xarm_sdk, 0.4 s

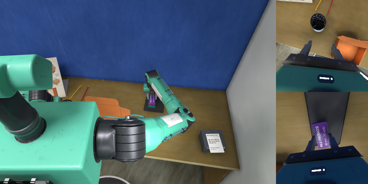R 642 -355 65, 1 -1 -100, -5 -100 1, 44. L 443 193 241, 37 0 -93, 0 -100 0, 70. Base. Camera -195 -303 1094, 65 3 -76, 1 -100 -4
right.set_servo_cartesian([642.0, -355.1, 64.8, 179.2, -0.4, -2.8])
right.set_gripper_position(343)
left.set_servo_cartesian([443.4, 193.1, 241.5, -179.8, -21.9, 0.0])
left.set_gripper_position(542)
base.move(0.0, 0.0, 0.0)

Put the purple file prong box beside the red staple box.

right.set_servo_cartesian([638.4, -353.2, 64.1, 179.2, -0.2, -7.0])
right.set_gripper_position(305)
left.set_servo_cartesian([443.4, 193.1, 241.4, -179.8, -21.9, 0.0])
